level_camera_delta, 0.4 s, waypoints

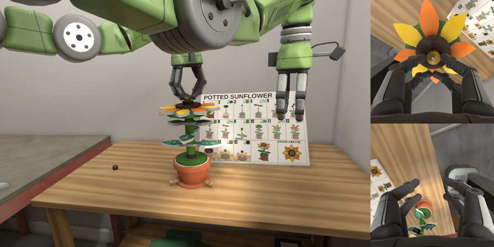R 238 122 503, 0 100 0, -48 0 -88, 49, tips 18 -33 147, 18 32 147, -18 32 146, -18 -32 147. L 5 97 696, 0 100 1, 94 0 35, 26, tips 21 23 147, 18 -19 146, -18 -7 143, -18 8 143. Base. Camera 402, -2 26 97, 100 7 0

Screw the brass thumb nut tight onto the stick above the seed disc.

R501501502500500500500t500500500i500501500m500500500r500500500 L508502506499447500513t497504499i500492500m500483503r500517503 B500500500
